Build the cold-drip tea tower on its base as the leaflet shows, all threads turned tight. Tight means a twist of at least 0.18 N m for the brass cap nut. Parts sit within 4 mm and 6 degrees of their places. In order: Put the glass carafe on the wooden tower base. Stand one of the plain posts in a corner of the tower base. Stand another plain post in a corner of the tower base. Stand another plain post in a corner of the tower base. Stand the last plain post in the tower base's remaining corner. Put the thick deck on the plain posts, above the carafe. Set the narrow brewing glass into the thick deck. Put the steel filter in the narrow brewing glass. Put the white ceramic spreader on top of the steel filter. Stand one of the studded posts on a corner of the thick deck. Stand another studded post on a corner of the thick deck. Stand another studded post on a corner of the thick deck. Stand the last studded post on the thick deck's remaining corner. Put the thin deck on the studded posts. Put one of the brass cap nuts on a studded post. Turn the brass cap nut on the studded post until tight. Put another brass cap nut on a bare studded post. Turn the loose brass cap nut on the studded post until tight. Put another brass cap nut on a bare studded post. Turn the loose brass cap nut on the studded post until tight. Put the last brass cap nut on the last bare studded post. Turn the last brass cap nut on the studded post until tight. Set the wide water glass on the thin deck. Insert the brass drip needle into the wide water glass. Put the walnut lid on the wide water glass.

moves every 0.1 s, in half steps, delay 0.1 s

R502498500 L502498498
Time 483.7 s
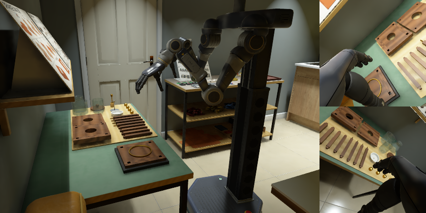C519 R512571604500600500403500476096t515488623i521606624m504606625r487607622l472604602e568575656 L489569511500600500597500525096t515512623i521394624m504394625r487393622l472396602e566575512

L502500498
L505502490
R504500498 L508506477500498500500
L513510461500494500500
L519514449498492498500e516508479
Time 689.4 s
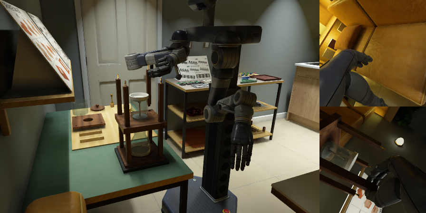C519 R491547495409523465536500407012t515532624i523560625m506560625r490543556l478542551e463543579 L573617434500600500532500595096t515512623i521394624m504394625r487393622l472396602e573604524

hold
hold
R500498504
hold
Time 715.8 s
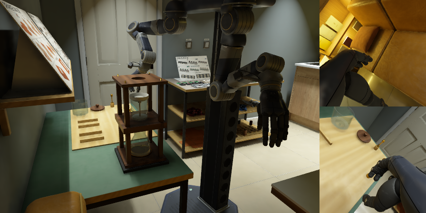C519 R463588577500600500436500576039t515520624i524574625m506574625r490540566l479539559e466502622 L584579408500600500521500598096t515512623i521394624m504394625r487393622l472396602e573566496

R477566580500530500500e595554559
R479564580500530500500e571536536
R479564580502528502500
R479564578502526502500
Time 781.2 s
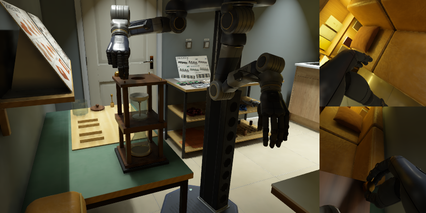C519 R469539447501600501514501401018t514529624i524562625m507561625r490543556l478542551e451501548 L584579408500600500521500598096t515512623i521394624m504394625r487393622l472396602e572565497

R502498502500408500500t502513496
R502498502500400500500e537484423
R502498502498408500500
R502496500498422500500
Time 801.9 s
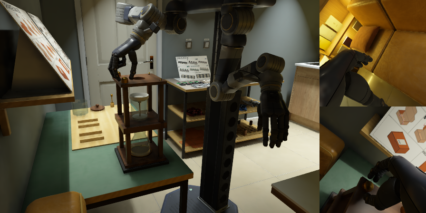C519 R469541448500600501411500454032t514523624i524570626m506571625r490540561l479539554e460483532 L584579408500600500521500598096t515512623i521394624m504394625r487393622l472396602e573566496

R500502502498400498500r500500502l500500502
R500500502498408498500r500500502e473520560
R502502502498416498500r500500502l501500502
R502500502498420498500r500500502e490538525 Le502500500
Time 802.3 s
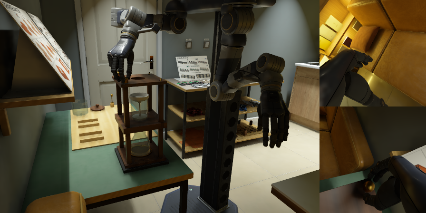C519 R469541448499600501466501406032t515523624i524571626m506571625r490540564l478539557e451486547 L584579408500600500521500598096t515512623i521394624m504394625r487393622l472396602e573566496

R502502502500422498500l500500502
R500502502500422500500l500500501
R500502502500422500500
R500502502498424500500e515528461
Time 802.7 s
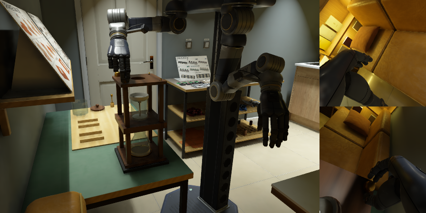C519 R469542448500600501526501403032t515523624i524571626m506571625r490540566l479539559e450495549 L584579408500600500521500598096t515512623i521394624m504394625r487393622l472396602e573566496

R504502502498448500500
hold
R502498504
R500498504500500500500
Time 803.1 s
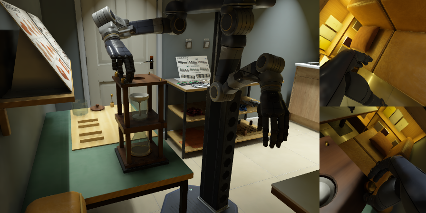C519 R469542448500600500559500420032t515523624i524571626m506571625r490540566l479539559e453499544 L584579407500600500521500598096t515512623i521394624m504394625r487393622l472396602e573567496

R500498504
Rt500503500i500496500m500496500
R500500502t500505500i500494500m500495500
R500502500t500505500i500494500m500495500
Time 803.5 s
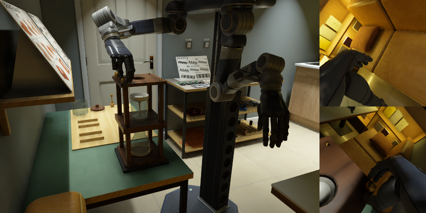C519 R469542448500600500559500420031t515524624i524570626m506570625r490540566l479539559e453499544 L584579408500600500521500598096t515512623i521394624m504394625r487393622l472396602e573567496

Rt500505500i500494500m500495500
Rt500504500i500494500m500495500
Rt500499500i500499500m500495500
R500498504500502500500t500504499i499496499m500498499
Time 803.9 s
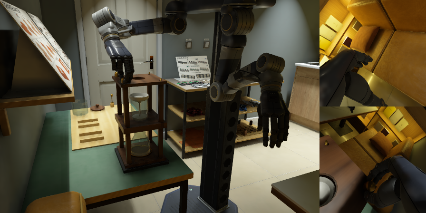C519 R469542448500600500559500420020t515528625i524563626m506563626r490540566l479539559e453499544 L584579408500600500521500598096t515512623i521394624m504394625r487393622l472396602e573567496

R500498504500510500500t501513496i498493497m500495497r500500498l500501499
R502498504500522500500t502519495i498491497m500494497r500500497l501500497
R502498502500546500500l501501497
R500496500500570500500m500493497r500500497e488468527
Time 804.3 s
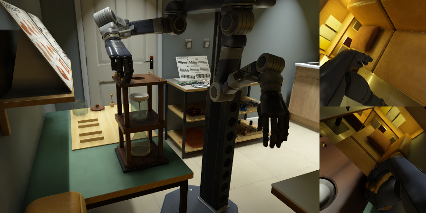C519 R469543448500600500552500415018t514529624i524562625m506562625r490541564l479539558e452499545 L584579408500600500521500598096t515512623i521394624m504394625r487393622l472396602e573567496

R502496500500578500500r500500497l501500498
R502496500500580500500t503518495i499491497l500500498
R502494500498580500500t503521493i499489496m499491496r500500497l500500498
R502494500498580500500t504523492i498488496m499490496l500500498
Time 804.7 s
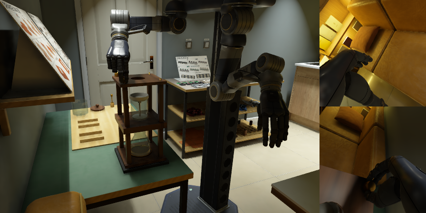C519 R468542448500600501492501400018t514529624i524562625m507562625r490540560l479540555e450488549 L584579408500600500521500598096t515512623i521394624m504394625r487393622l472396602e573566496

R502494500500584500500r500501497l500501498
R502496500500590500500l500501498
R504496502500596500500e536478431
R504496504500600502500r500501499l500501499
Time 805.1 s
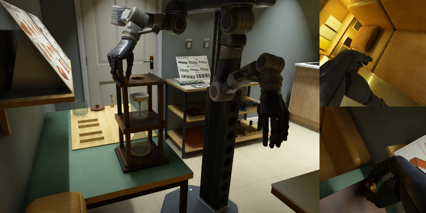C519 R468542448501600500440501420017t514530624i524562625m506562625r490541558l479541552e454483542 L584579408500600500521500598096t515512623i521394624m504394625r487393622l472396602e573566496

R504498502502604502500
R504498502502604500500e564508415
R504498502502604500500r499501499
R502498504502600500500
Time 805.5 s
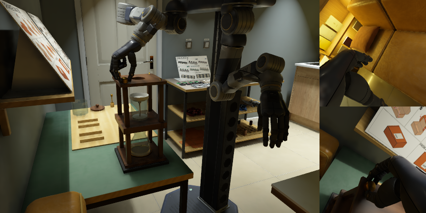C519 R469542448500600500401500484017t514530624i524562625m506562625r490542557l478542551e465483525 L584579408500600500521500598096t515512623i521394624m504394625r487393622l472396602e573566496

R500498504502590500500e572520438
R500498504502568500500
R501498506500534500500
R501498506500510500500t505519494i498489497l500500499
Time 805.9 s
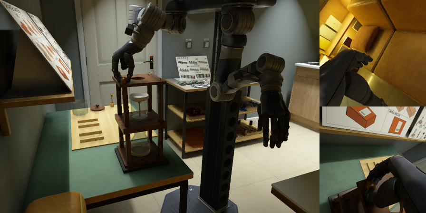C519 R468542447500600500412500547017t514530624i524562626m506563625r490543556l478542551e479487511 L584579407500600500521500598096t515512623i521394624m504394625r487393622l472396602e573566496

Rt505515495i498491497m500492496
R502498504m500493497
Rt502509498i499495499m500496499
R502498502500498500500t499501500i500499500m500499500l500500501
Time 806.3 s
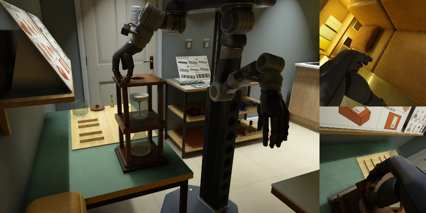C519 R468542448500600500414500551017t515530624i524562626m506562625r490543556l478542551e480487511 L584579408500600500521500598096t515512623i521394624m504394625r487393622l472396602e573566496

R502496502500492500500t499499500i500501500m500501500
R504492504500482500500t499498500i500502500m500503500
R503492506500460500500t500497500i500504500m500504500
R503494506500428498500t500494500i500508500m500507500r500499502l501500501e444476547
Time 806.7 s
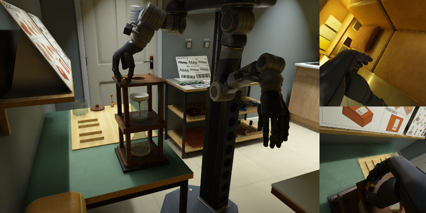C519 R469542448500600501411499545022t514528624i524564626m506565626r489543556l477542551e478486512 L584579407500600500521500598096t515512623i521394624m504394625r487393622l472396602e573566496

R501496506500406498500t501496500i500506500r501497503l501498503
R499496506500400500500i500503499m500503499r500498506l501498506e431478576
R500496502498400498500r500500504l500499504
R500498500500398498500r500500503l500500503e443500579
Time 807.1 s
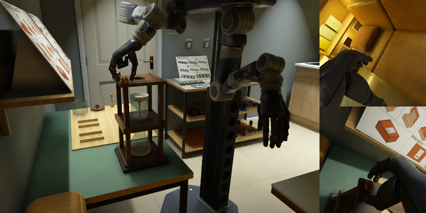C519 R469541448500600501402500482033t515523624i524571626m506571626r490540560l478540555e465482525 L584579408500600500521500598096t515512623i521394624m504394625r487393622l472396602e573566496

R500500500500398498500r500500502e449506582
R500500502498402498500r500500502l501500502
R502502502498406498500r500500502e468516563
R502502502498414498500r500500502
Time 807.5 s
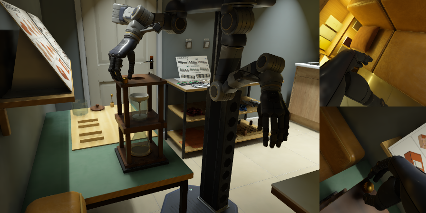C519 R469541448500600501442501418033t515523624i524571625m506571625r490540563l478540558e454483542 L584579408500600500521500598096t515512623i521394624m504394625r487393622l472396602e573566496

R500500502498420498500r500500502l500499501e485532533
R500502502498422498500
R500500502498422498500
R500502502500420500500
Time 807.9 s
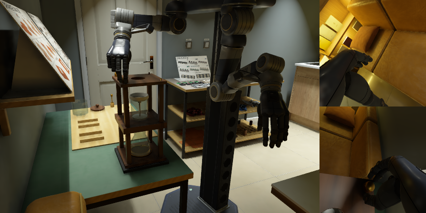C519 R469542448500600501502501400033t515523624i524571625m506571625r490540566l478539559e450489550 L584579408500600500521500598096t515512623i521394624m504394625r487393622l472396602e573566496

R502502502500418500500e515542465
R502502504498426500500
R502502502498456500500
hold
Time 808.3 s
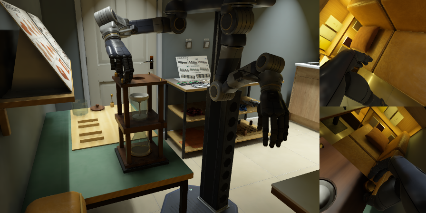C519 R469542448500600500557500418033t515523624i524571625m506571625r490540566l478539559e453499544 L584579408500600500521500598096t515512623i521394624m504394625r487393622l472396602e573566496

R502498504
hold
Rt500505500i500496500m500496500
hold
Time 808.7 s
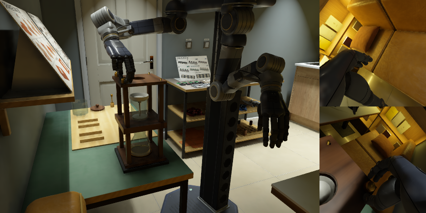C519 R469542448500600500562500422033t515523624i524571625m506571625r490540566l478539559e453499543 L584579408500600500521500598096t515512623i521394624m504394625r487393622l472396602e573566496

Rt500505500i500495500m500496500
R502498504500500502500t500504500i500495500m500496500
Rt500504500i500495500m500496500
Rt500499500i499498500m500496500
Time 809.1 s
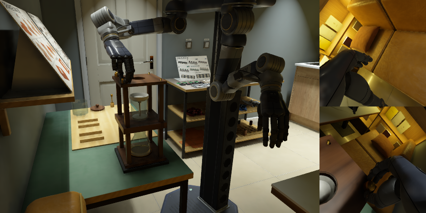C519 R469542448500600500562500422022t515528625i524565625m506566625r490540566l478539559e453499543 L584579408500600500521500598096t515512623i521394624m504394625r487393622l472396602e573566496

R500500502500502500500t500502500m501500500
R500500502500512500500t501511497i499495499m500497499r500500498l501500499
R502498504500526500500t502520494i499492497m500494497r500500497l501500497e490488519
R502498502500552500500t502521493i499491497m499492497 Le500500498
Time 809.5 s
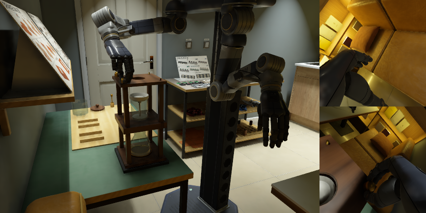C519 R469542448500600500559501419020t515529625i524564626m506564625r490540566l478539559e453499544 L584579408500600500521500598096t515512623i521394624m504394625r487393622l472396602e573566496

R502496500500574500500i498489497m499491497r500500497l501501497
R502496500498578500500t503520493r500500497
R502496500498578500500t504522492i498488496m500490496l501501498
R502494500500578500500r500500497l500500498e505462490
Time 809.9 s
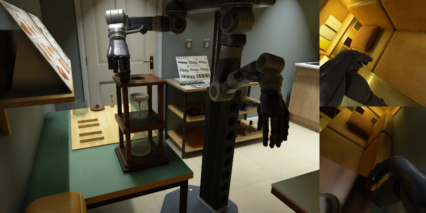C519 R469542448499600501515501401017t514531624i524563625m505563625r490540562l479540556e450491550 L584579408500600500521500598096t515512623i521394624m504394625r487393622l472396602e573566496

R502494500500580500500l500500498
R502496500498582500500r500501497l500500498
R502496502498586500500e527468446
R504496502500596500500r500501498l500501498
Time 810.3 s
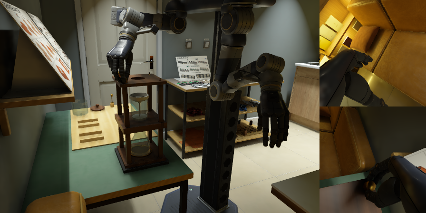C519 R469542448500600500449500414017t514531624i524563625m506563625r490541558l479540553e454482543 L584579408500600500521500598096t515512623i521394624m504394625r487393622l472396602e573566496

R504496502500604500500e547488418
R504496502500604502500
R504498502502604502500r499501499l500501499e564510413
R502498504502606500500
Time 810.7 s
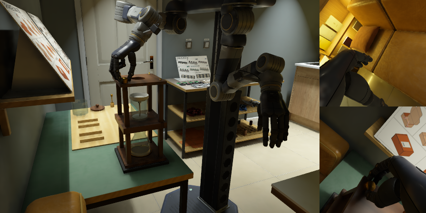C519 R469542448500600499407500464017t514531624i524563625m506563625r490541557l478541551e461481530 L584579408500600500521500598096t515512623i521394624m504394625r487393622l472396602e573566496

R502498504502602500500e573518428
R500498504502592500500
R502498504500570500500
R503498506500536498500
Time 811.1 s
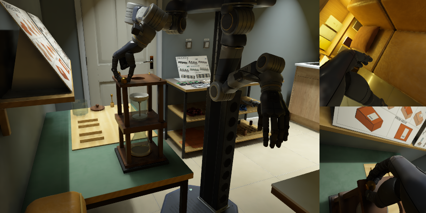C519 R468542448499600500407499537017t514531624i524563625m506563625r490542556l478542551e476485513 L584579407500600500521500598096t515512623i521394624m504394625r487393622l472396602e573566496

R501498506
Rt506522492r500501500
hold
Rt503512497i499494498m500494498
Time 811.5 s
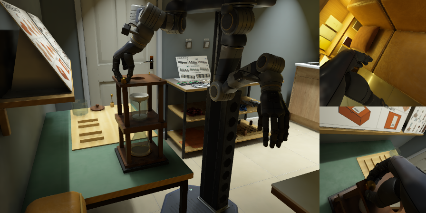C519 R469542448500600500414500551017t514531624i524563625m506563625r490542556l478542551e480486511 L584579408500600500521500598096t515512623i521394624m504394625r487393622l472396602e573566496

R500498504500496500500t499501500i500499500m500499500r500499500
R502496504500490500500t499499500i500501500m500501500
R504492504500482500500t499498500i500502500m500503500
R503490506500462500500t499497500i500503500m500504500
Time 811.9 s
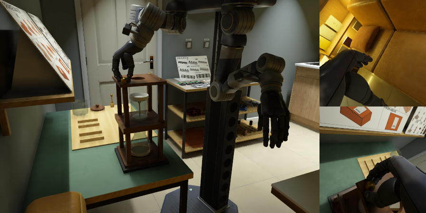C519 R469542448500600500412500548020t515529625i525564626m506564625r490542556l478542550e479486512 L584579408500600500521500598096t515512623i521394624m504394625r487393622l472396602e573566496

R501492506500428500500t500494500i500506500m500506500r500500502l500499501e446474547
R502496504500402500500i499505500m500504500r500500504l501498505e432470568
R500498504500394500500t501497500r500499503l500499504
R500498504500394498500r500499506l501498504e434486585
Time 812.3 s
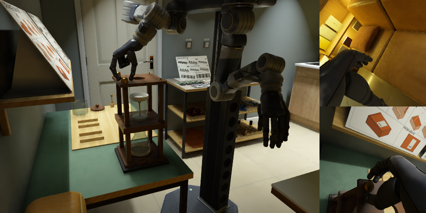C519 R469541448499600500400499499031t514524625i524570626m506570625r490542558l478541552e468481521 L584579408500600500521500598096t515512623i521394624m504394625r487393622l472396602e573566496

R500496500500392498500l501499504
R500498500500396500500r500500504l501499504e448508584
R502500502498402500500r500500502e459514575
R502502502498408498500r500500502e470514562
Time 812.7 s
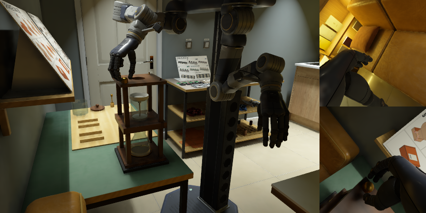C519 R469541448499600501431500427032t515523624i524571626m506570625r490540564l479539558e456480539 L584579408500600500521500598096t515512623i521394624m504394625r487393622l472396602e573566496

R502500502498414498500l500500501
R500498502498420498500
R500502502500424498500
R500502502500424500500e498552498
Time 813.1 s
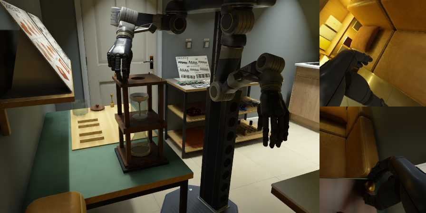C519 R469541448499600500491500400032t515523624i524571626m506570625r490540566l479539559e450486550 L584579408500600500521500598096t515512623i521394624m504394625r487393622l472396602e573566496

R502502502500424500500
R502500502500420500500e517558461
R502502502500412500500
R500504504500408500500
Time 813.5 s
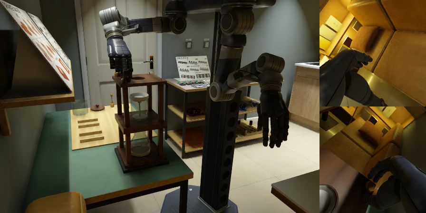C519 R469541448500600500548501412032t515523624i524571626m506570625r490541566l479539560e452498546 L584579408500600500521500598096t515512623i521394624m504394625r487393622l472396602e573566496

R500504502500412500500
R500502502500424500500
R502500502500456502500
R502496504500486502500
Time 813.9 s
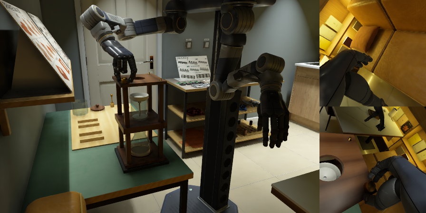C519 R469543448500600500591500459032t515523624i524571626m506570625r490541566l479539560e461499529 L584579408500600500521500598096t515512623i521394624m504394625r487393622l472396602e572565497

hold
hold
hold
hold
